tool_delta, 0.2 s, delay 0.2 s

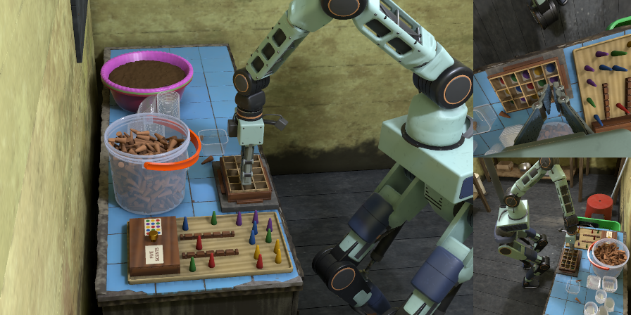R 53 1032 1506, -1 100 0, 14 0 -99, 8. Base. Camera 1109, 2 54 84, 100 -3 0

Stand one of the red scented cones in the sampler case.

R446573499500500500512 B500500500
